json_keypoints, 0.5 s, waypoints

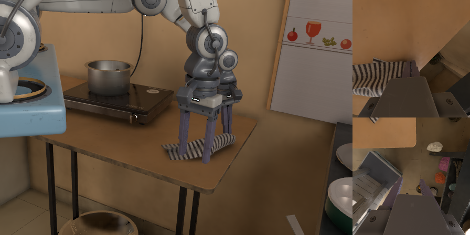R 631 -191 140, 0 0 -100, 62 -78 0, 47. L 891 133 34, 17 -2 -99, 98 7 17, 2. Camera 339 -823 488, 33 87 -36, 94 -33 8
{"right": {"points": [631.0, -191.4, 260.0, 610.1, -165.2, 140.1, 651.9, -217.4, 140.0]}, "left": {"points": [870.7, 135.3, 152.1, 901.9, 134.0, 35.7, 880.5, 132.5, 32.1]}}

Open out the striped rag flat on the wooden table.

{"right": {"points": [643.1, -7.0, 201.6, 636.5, 24.6, 81.7, 649.8, -37.9, 81.5]}, "left": {"points": [870.8, 135.5, 152.0, 902.7, 134.3, 35.7, 879.8, 132.6, 31.8]}}
